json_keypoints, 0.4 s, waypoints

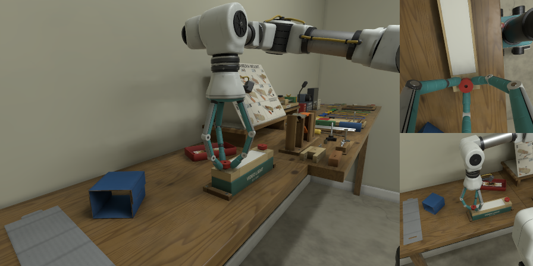R 377 140 73, 0 0 -100, -80 60 0, 21, tips 0 -17 198, 15 8 199, -14 8 199. Camera 90 526 256, 67 -71 -22, -73 -68 -3
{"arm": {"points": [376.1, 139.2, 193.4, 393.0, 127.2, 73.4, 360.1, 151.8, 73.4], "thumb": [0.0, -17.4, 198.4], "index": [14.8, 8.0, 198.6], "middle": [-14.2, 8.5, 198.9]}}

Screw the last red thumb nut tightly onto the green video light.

{"arm": {"points": [377.2, 139.0, 192.7, 387.6, 118.2, 72.8, 366.3, 159.4, 72.7], "thumb": [0.0, -20.5, 197.8], "index": [17.2, 9.8, 198.4], "middle": [-17.2, 10.1, 198.8]}}
